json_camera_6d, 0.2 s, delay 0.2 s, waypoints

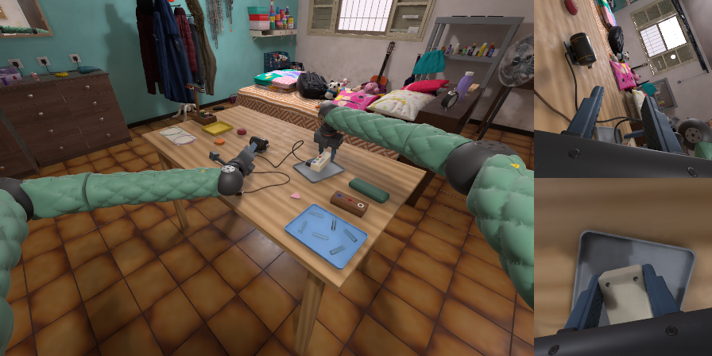R 270 -102 1019, 14 67 73, 80 35 -48, 44. L -63 -100 831, 24 -52 82, 59 -59 -55, 44. Camera 567, 0 -81 -58
{"right": {"position": [0.270, -0.102, 1.019], "rotation": [0.579, -0.654, 0.487, 0.803, 0.354, -0.480], "gripper": 0.044}, "left": {"position": [-0.063, -0.100, 0.831], "rotation": [-0.772, -0.614, -0.164, 0.589, -0.594, -0.547], "gripper": 0.044}}

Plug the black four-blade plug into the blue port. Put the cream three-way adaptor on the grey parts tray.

{"right": {"position": [0.268, -0.096, 1.025], "rotation": [0.575, -0.654, 0.491, 0.806, 0.353, -0.475], "gripper": 0.034}, "left": {"position": [-0.063, -0.100, 0.832], "rotation": [-0.772, -0.615, -0.162, 0.589, -0.594, -0.548], "gripper": 0.044}}
